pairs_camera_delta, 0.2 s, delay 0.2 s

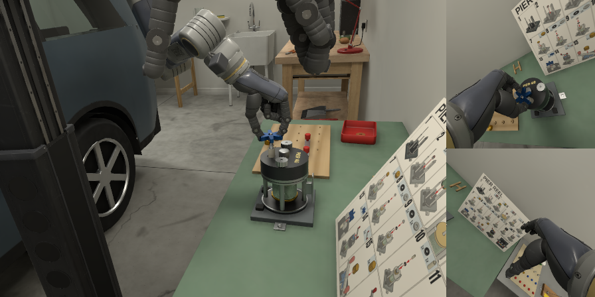R 5 -68 245, 8 90 42, 99 -4 -11, 96, tips 15 -12 123, 21 106 124, 4 106 125, -13 107 122, -28 104 102. L 97 -30 675, 11 90 42, -99 10 6, 11, tips 15 -29 124, 15 -65 125, 7 -45 63, -10 -43 56, -22 -42 51. Base. Camera 1288, -8 -91 -42

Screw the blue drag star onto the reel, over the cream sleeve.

R: position x=+0 y=+0 z=+0 | L: position x=+1 y=+10 z=+5 grip=-11 thumb thumb_x=+1 thumb_y=-13 thumb_z=-3 index index_x=+2 index_y=+12 index_z=-4 ring ring_x=+0 ring_y=+1 ring_z=+0 little little_x=+0 little_y=+0 little_z=+0 | base forward=+0 left=+0 turn_left=+0.0
